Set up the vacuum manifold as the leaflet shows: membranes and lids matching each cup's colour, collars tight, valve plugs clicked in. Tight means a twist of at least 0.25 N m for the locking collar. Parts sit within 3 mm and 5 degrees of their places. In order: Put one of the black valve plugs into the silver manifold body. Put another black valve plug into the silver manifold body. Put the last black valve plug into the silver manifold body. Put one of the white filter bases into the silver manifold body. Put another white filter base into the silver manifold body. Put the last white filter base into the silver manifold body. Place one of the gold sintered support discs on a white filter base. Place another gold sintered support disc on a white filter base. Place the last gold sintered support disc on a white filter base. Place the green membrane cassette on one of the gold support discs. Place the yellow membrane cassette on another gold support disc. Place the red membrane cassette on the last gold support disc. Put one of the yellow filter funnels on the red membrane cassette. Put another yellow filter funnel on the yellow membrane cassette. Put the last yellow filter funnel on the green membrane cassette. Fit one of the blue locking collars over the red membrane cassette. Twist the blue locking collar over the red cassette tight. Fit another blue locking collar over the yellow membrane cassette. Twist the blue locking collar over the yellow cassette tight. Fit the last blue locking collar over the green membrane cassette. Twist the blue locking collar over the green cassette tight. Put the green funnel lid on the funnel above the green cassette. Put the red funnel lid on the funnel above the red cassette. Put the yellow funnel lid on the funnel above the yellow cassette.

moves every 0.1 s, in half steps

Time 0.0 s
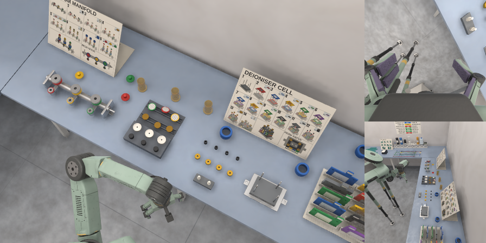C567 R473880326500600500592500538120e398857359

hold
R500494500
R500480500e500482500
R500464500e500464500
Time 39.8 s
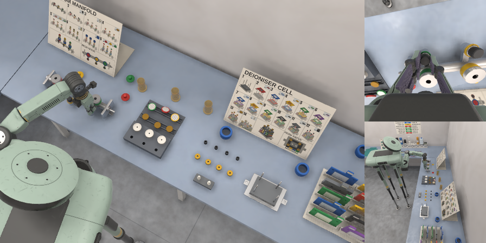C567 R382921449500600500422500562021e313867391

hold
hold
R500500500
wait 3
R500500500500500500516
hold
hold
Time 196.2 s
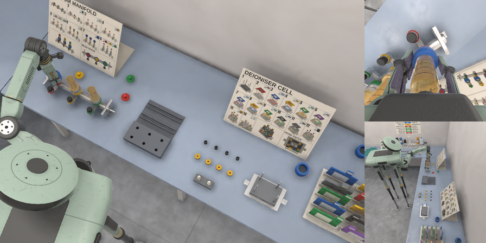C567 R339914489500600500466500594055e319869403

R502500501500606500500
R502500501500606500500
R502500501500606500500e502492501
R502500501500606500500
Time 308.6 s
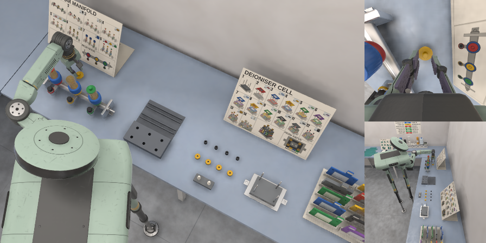C567 R361926504500600500571500571030e326869421

R500516500
R500524500
R500528500
R500524500
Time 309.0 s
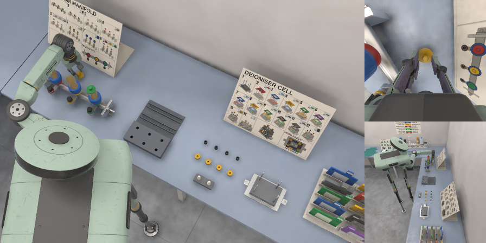C567 R361931504500600500571500571030e326871421

R500516500
hold
hold
R500500500500500500470
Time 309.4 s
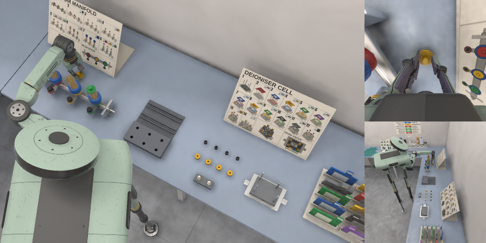C567 R361933504500600500571500571030e326872421

hold
hold
hold
hold
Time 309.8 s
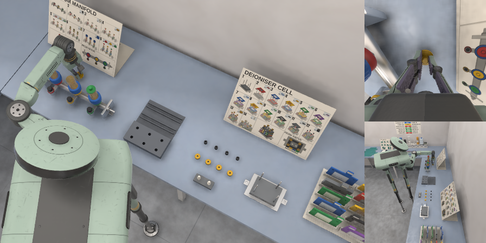C567 R361933504500600500571500571015e326872421

hold
hold
hold
hold
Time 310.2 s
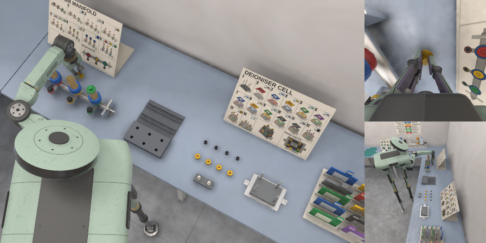C567 R361933504500600500571500571014e326872421

hold
R500486500
R500470500
R499444497500502500500
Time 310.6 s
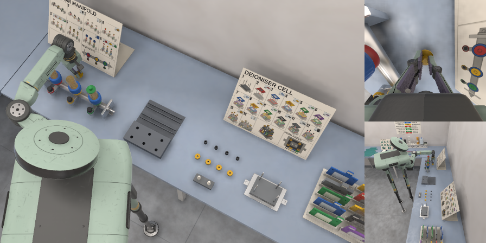C567 R361930504500600500571500571014e326871421

R500422494500506500500
R501404486500512500500
R502398477498516499500
R502396467498524499500
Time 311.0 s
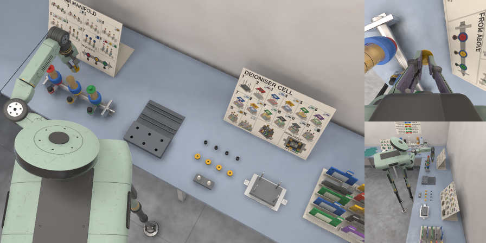C567 R362910501500600500576500565014e327862418

R503402458498532499500
R505406448500540500500
R505410438500548500500
R507426428498556499500
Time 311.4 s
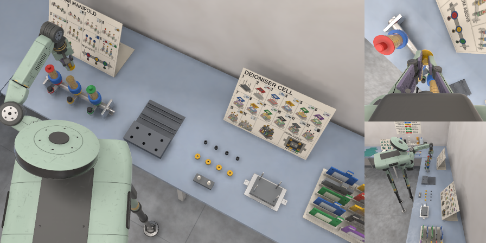C567 R363890490500600501591500541014e325854411

R507446426497558501500
R506480436497550501500
R504508450498540499500
R500522472498522499500
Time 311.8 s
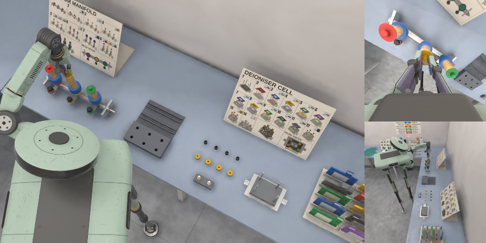C567 R364884476500600501600500506014e322855403

R500522489498510499500
R501514498
hold
hold
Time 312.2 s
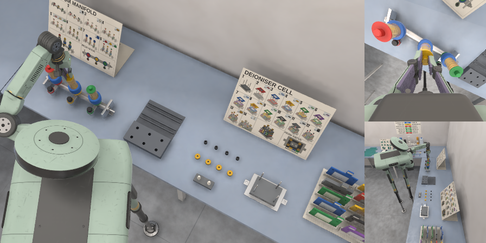C567 R364887475500600500600500501014e321857402

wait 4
R501502498
R499506497
R498508499
R500510500e500494494
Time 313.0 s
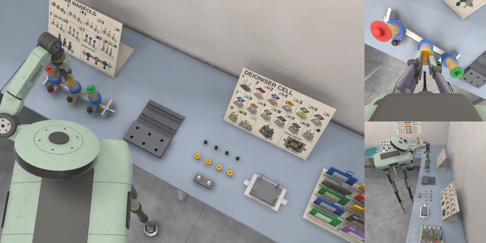C567 R364888475500600500600500501014e320857402

R500512500e502486490
R500512500e502488490
R500510500e501490492
R500510500e501490492
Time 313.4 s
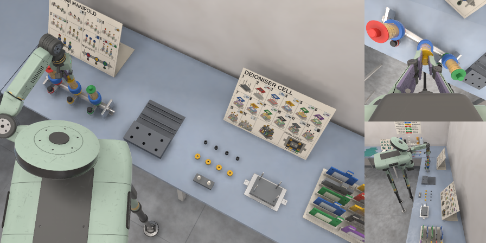C567 R364891475500600500600500501014e321855400

hold
hold
hold
R500502500500500500516
hold
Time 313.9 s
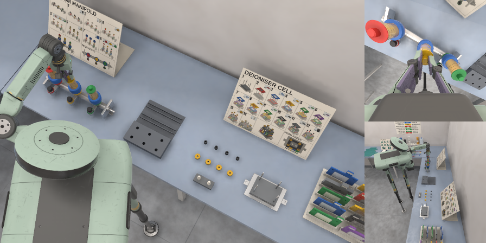C567 R364891475500600500600500501014e321854399

hold
hold
hold
hold
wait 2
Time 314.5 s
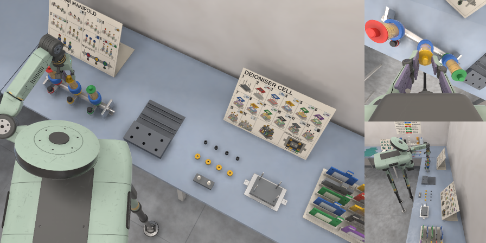C567 R364891475500600500600500501030e321854399

R500490500
R498476499
R495458492
R487444478500500500540
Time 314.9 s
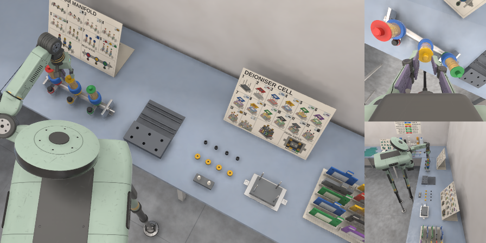C567 R364886474500600500600500501030e321852399

R473444453
R461450434
R459464428
R461478434
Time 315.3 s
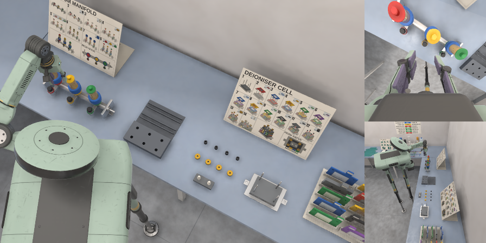C567 R357876462500600501600500501048e319850388

R467486442e490504443
R474492456e494502455
R482498469
R490500481
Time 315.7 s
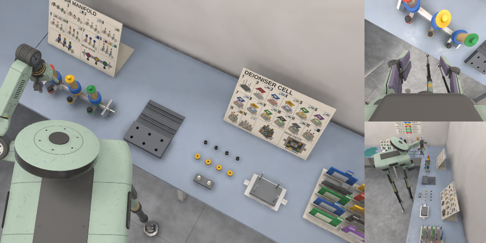C567 R351874452500600500600500501070e317851377

R495500492
hold
hold
hold
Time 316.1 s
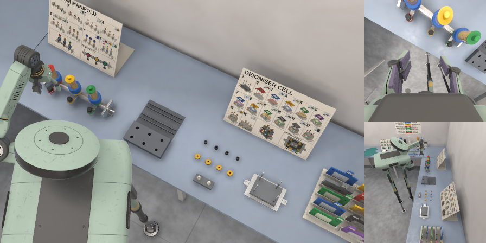C567 R350874451500600500600500501070e317852376

hold
hold
hold
hold
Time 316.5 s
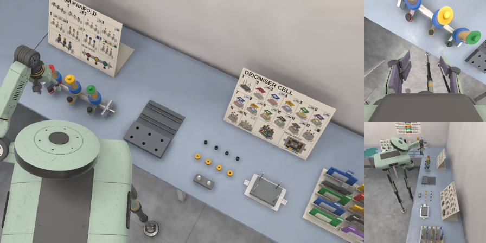C567 R350874451500600500600500501070e317852377

hold
hold
hold
hold
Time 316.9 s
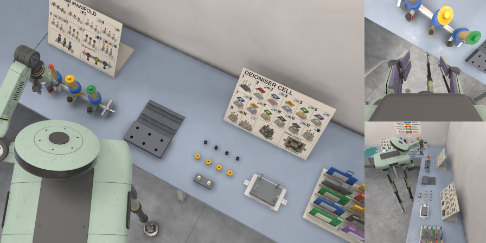C567 R350874451500600500600500501070e317852377

done
